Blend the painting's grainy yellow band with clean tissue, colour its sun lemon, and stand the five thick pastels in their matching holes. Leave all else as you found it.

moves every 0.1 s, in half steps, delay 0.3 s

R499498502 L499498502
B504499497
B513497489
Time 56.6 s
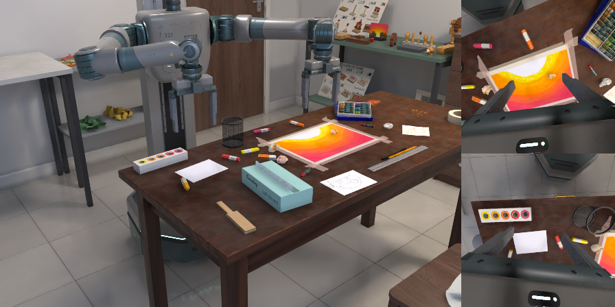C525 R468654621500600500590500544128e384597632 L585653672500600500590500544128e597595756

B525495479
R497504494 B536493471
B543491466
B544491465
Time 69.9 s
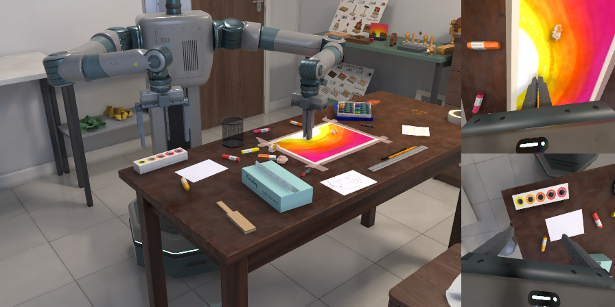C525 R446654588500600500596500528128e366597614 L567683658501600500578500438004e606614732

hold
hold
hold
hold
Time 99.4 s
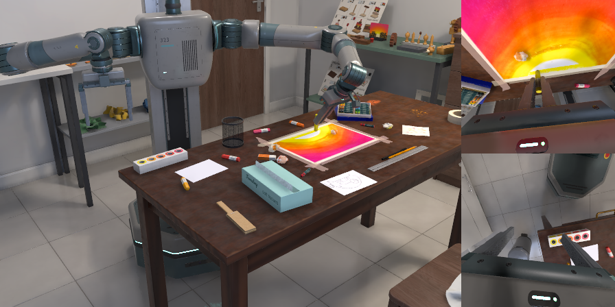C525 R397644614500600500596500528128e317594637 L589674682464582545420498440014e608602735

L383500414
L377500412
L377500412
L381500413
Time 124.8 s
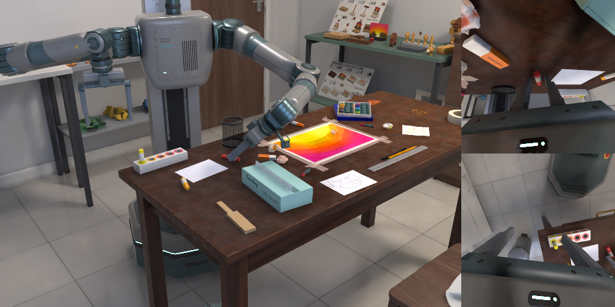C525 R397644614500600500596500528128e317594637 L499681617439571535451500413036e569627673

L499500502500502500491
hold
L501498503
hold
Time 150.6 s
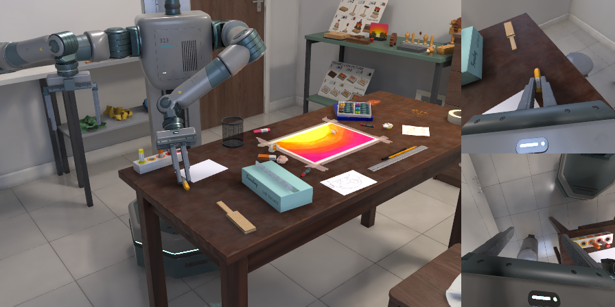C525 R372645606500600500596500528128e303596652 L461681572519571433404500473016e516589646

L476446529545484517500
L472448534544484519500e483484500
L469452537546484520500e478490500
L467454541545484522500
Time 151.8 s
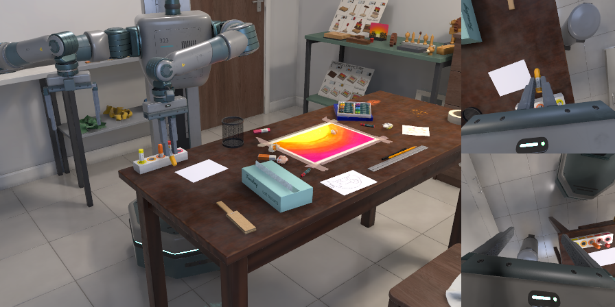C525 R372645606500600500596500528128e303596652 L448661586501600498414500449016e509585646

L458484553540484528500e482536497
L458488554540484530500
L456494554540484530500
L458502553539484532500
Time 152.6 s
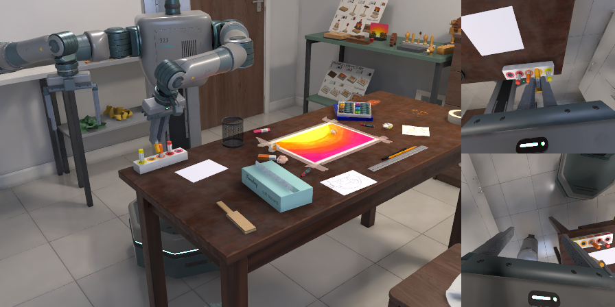C525 R372645607500600500596500528128e303596652 L435657602467586538424500435016e508599645

L494524510
L497514507510496508500
L500504504
hold
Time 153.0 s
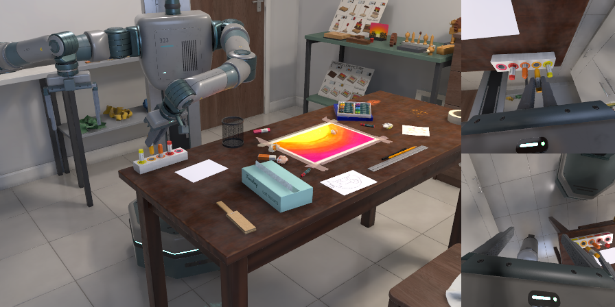C525 R372645606500600500596500528128e303596652 L431662606452573548429500429016e510610646

hold
hold
hold
L501502503
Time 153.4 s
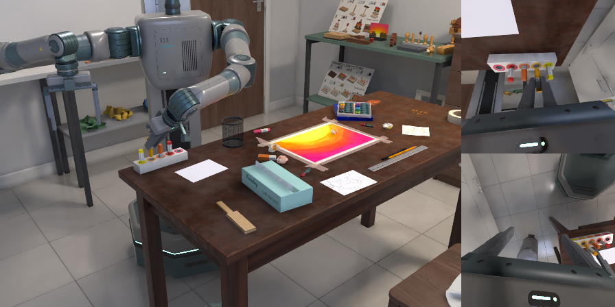C525 R372645607500600500596500528128e303596652 L431664606450571550430501428016e509611646

L501506503
L500510504
L500512504
L501514503
L501514503
L501514503
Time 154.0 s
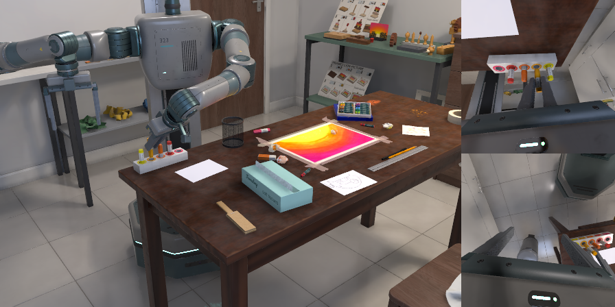C525 R372645606500600500596500528128e303596652 L431665606450571550430501428016e509612646

L500514504
L500514504e491500501
L500512504e491502501
L501512503
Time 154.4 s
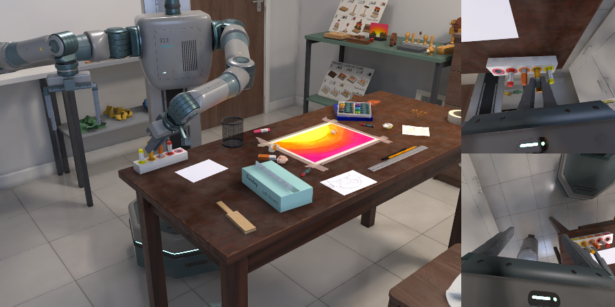C525 R372645606500600500596500528128e303596652 L431667606450571550430501428016e508613646

L501512503
L503514503
L503514503
L503514503
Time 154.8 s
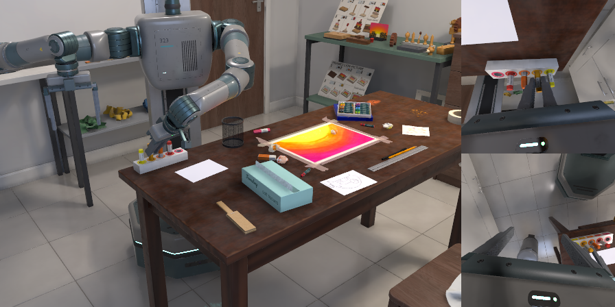C525 R372645607500600500596500528128e303596652 L430670606450571550430501428016e508614646

hold
hold
L501498503
hold
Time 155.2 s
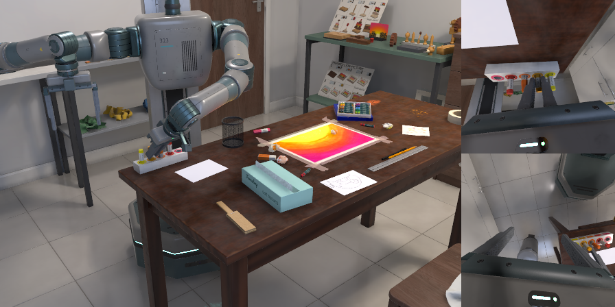C525 R372645607500600500596500528128e303596652 L431672606449570550430501428016e507615646

hold
hold
hold
hold
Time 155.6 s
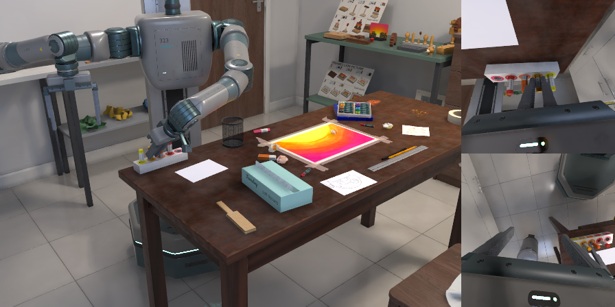C525 R372645607500600500596500528128e303596652 L431672606450571550430501428016e507615646

L501498503497500501510
L501498503497500501507
hold
L500498504500500500500
L503494503
L514480491
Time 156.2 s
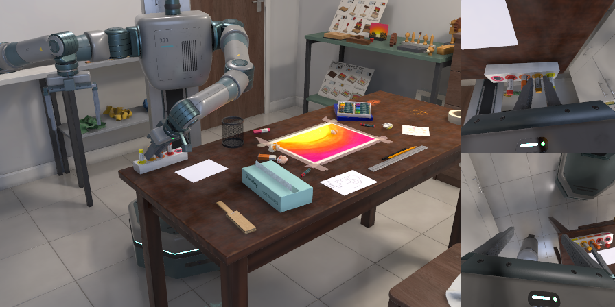C525 R372645606500600500596500528128e303596652 L431672606449571549430500428023e508615646

L526462482500498500500
L538432491499490502500
L545410511501482503513
L560404538503476503500e651464520
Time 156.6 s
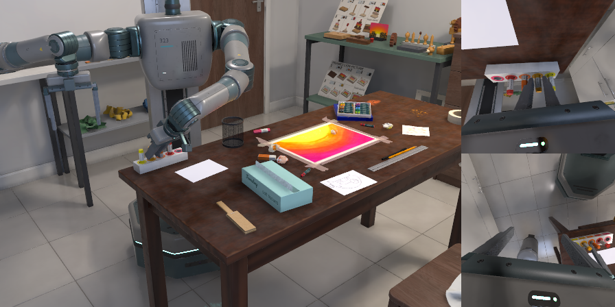C525 R372645606500600500596500528128e303596652 L432671605450571550430500428023e507614646

L578410560503472503500
L591424576502470505500
L600438586504470506500
L605452590504470506500e677494581
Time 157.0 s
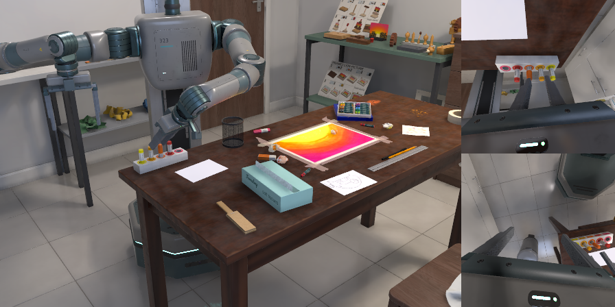C525 R372645606500600500596500528128e303596652 L439658607445570545437500422036e528608649

L608464591504470506500e669498595
L610472592504470506500e657498604
L610480592504472506500e649504615
L610486592504472506500e639504624
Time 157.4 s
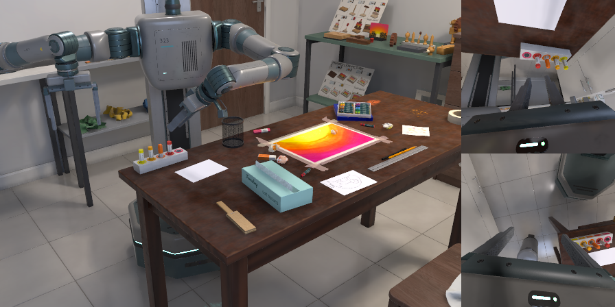C525 R372645607500600500596500528128e303596652 L454649619436569535451499413036e558606661

L612492593502472505500e629506633
L612498593502470505500e622506646
L612502593502470505500e612506655
L610506592502470505500e599506660
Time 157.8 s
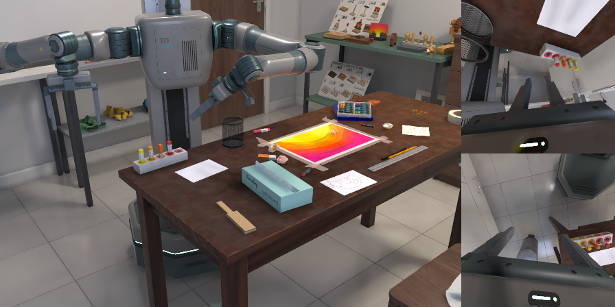C525 R372645607500600500596500528128e303596652 L472646633429566525466499406036e581606680

L610510592502472507500e587506669
L608516591502472507500e577504678
L608522591502472505500e562502678
L608528591502472505500e550496682
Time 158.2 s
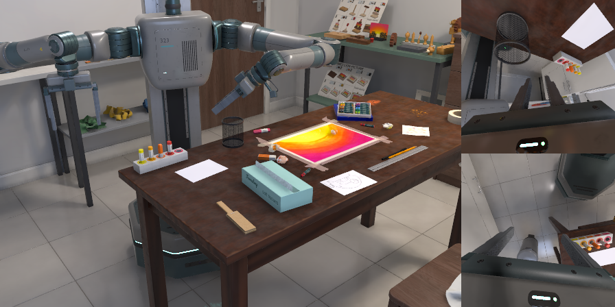C525 R372645607500600500596500528128e303596652 L490647647424564512483499401036e599607706

L607532589500472504500
L604542585500470504500
L599548581500470504500
L589556575500472504500
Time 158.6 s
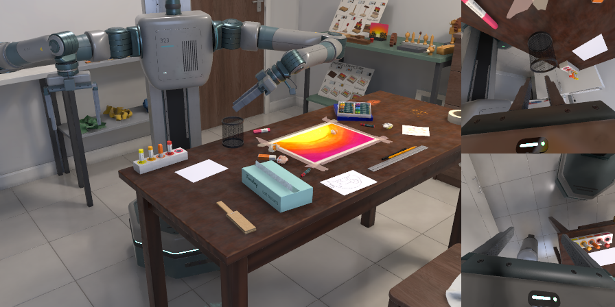C525 R372645607500600500596500528128e303596652 L507650661421561500499499400036e608607736

L578562564499476504500
L562566552499478502500
L547566540499482502500
L530562527499484502500
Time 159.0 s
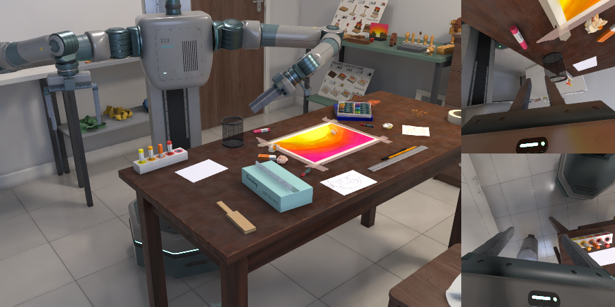C525 R372644607500600500596500528128e303596652 L523658674420559487516499401036e609604762

L518554515499488502500
L510536508500492500500
L505520504
hold
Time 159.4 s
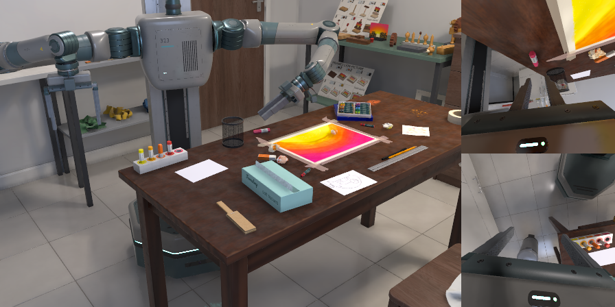C525 R372645607500600500596500528128e303596652 L530669680421558479526499403036e608603771

hold
hold
hold
hold
